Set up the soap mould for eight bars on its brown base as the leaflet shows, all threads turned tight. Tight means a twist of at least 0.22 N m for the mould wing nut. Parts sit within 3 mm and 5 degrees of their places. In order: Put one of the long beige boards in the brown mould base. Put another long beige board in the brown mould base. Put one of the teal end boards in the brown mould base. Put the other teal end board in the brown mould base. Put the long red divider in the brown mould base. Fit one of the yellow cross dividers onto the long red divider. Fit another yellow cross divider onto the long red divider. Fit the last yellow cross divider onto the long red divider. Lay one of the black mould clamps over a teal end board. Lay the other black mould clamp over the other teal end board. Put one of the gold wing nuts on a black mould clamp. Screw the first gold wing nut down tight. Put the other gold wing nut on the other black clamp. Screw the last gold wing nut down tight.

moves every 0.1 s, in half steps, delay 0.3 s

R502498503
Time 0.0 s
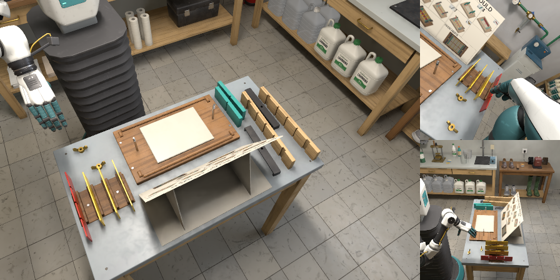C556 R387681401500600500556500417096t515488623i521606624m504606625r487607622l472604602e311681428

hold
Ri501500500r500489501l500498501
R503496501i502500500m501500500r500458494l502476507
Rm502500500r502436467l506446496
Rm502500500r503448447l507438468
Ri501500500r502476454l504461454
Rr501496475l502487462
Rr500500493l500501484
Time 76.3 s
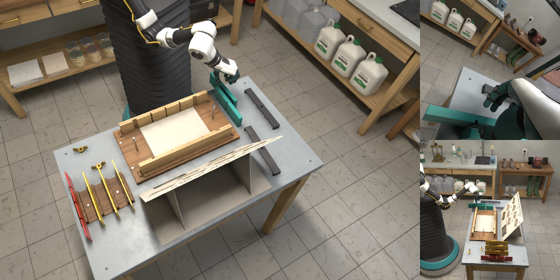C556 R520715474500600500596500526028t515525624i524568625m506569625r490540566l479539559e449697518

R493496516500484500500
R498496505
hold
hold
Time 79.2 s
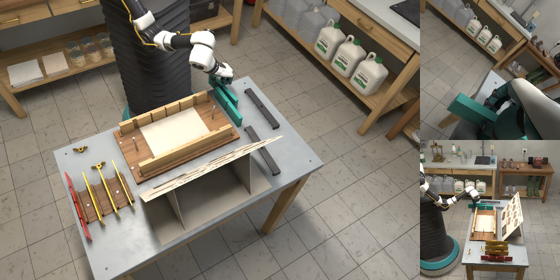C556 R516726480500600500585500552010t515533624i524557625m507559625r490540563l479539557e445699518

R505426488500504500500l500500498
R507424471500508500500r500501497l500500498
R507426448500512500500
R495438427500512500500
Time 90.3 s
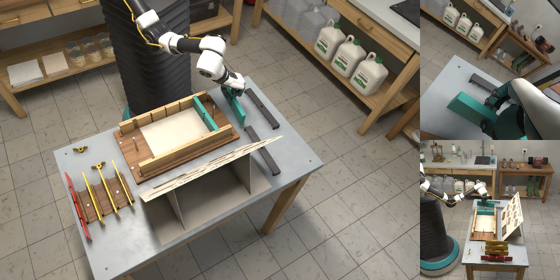C556 R528715456500600501594500533010t515533624i524557625m507558625r490540560l479540554e454685502

R542462485500540500500r500501499l500501499
R532464484500540500500
R521470484498540501500
R508476482497540499500r499501499l500501499
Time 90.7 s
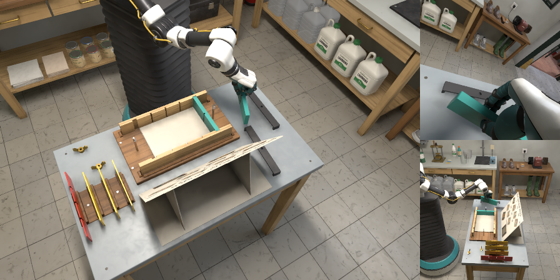C556 R538708453500600500600500505010t515533624i524557625m507558625r490540557l479540552e461681504

R494478481497540499500
R478482478498542501500
R466488476500542500500r500502499
R456494474500540500500
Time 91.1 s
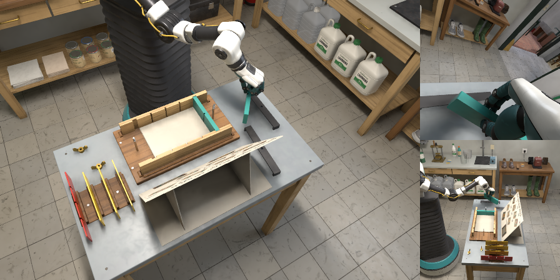C556 R543703449500600501597500477010t515533624i524557625m507558625r490541557l478541551e466677506

R447498475498540501500
R444496474498540501500
R444496474500540500500
R444496474500540500500
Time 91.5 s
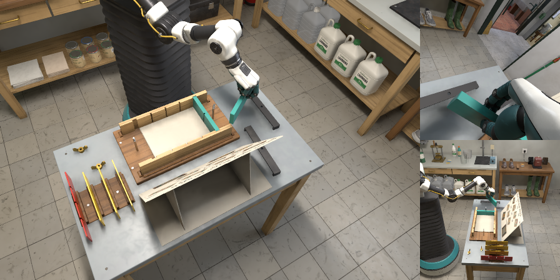C556 R537701443501600501587500450010t515533624i524557625m507558625r490543556l478541551e464681507

R444498474498540501500
R444498474499540503500
R444496474501540502500
R444496474500540500500
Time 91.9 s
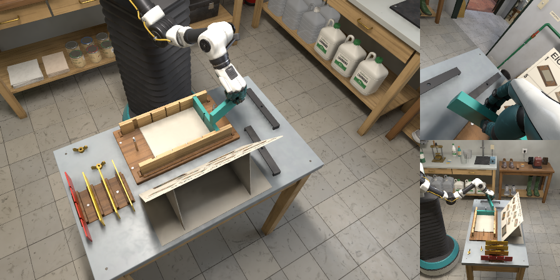C556 R525701437501600500569500428010t515533624i524557625m507558625r490543555l478541551e459685508

R444498474498540501500
R444496474498540501500
R444496474501542502500
R444496474501540502500
